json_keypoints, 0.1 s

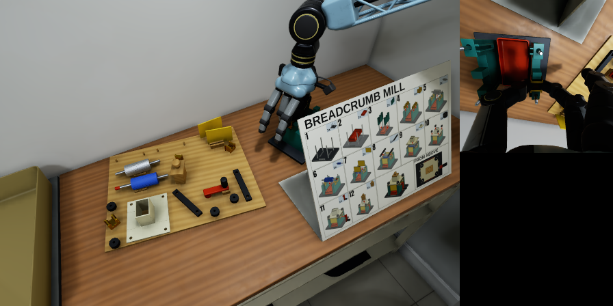R 701 -95 115, -3 10 -99, -27 96 10, 10, tips 0 -18 175, 30 94 176, 0 15 177, -30 95 176. Base. Camera 220 311 653, 62 -25 -74, -45 -89 -8
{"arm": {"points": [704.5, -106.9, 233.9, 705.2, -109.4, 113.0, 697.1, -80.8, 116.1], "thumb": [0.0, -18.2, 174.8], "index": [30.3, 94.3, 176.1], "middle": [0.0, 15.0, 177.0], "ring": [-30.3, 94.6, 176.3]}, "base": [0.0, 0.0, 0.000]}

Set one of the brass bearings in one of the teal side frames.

{"arm": {"points": [703.4, -106.9, 229.8, 703.0, -104.7, 109.4, 697.5, -85.6, 111.4], "thumb": [0.0, -1.1, 167.2], "index": [30.3, 93.9, 176.2], "middle": [0.0, -10.7, 164.2], "ring": [-30.3, 94.2, 176.4]}}
